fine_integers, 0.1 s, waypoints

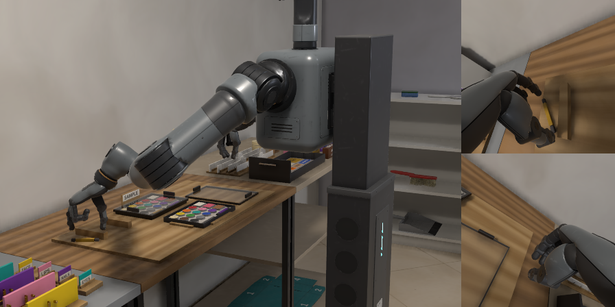R 511 -386 131, 1 -1 -100, 100 -9 1, 16, tips 17 30 124, 25 63 124, 6 63 124, -13 40 67. L 570 293 56, 0 0 -100, -81 -58 0, 47, tips 17 -3 124, 27 -89 125, 6 -44 75, -13 -40 67. Base. Camera -609 1496 611, 50 -84 -21, -86 -51 -1
51134,-38609,13107,23157,21087,33,1608,1680,3046,12375,2500,6334,12429,560,6274,12417,-1310,4019,6674,56958,29272,5615,-27941,14360,-58,4668,1712,-339,12359,2743,-8927,12518,560,-4386,7463,-1307,-3993,6678,0,0,0

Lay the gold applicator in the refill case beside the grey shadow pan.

51126,-38601,13076,23153,21046,26,1612,1693,3053,12378,2491,6342,12427,560,6282,12414,-1338,4016,6580,57402,30179,5095,-28248,13747,-56,4725,1746,-249,12354,2779,-8941,12491,560,-4387,7475,-1327,-3991,6689,8,0,-3
